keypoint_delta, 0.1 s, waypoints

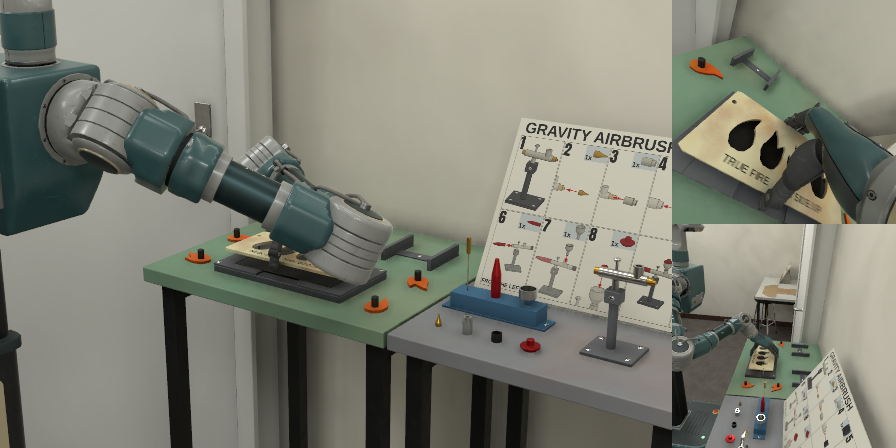R -67 645 1829, 1 100 8, 55 -7 83, 96, tips 16 -23 117, 21 104 125, 4 99 127, -13 100 122, -28 110 98. Base. Camera 683, 0 31 95, 100 0 0

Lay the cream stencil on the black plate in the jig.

R500504500t499503501i500499500m500497500r500496501l500501499 B500500500
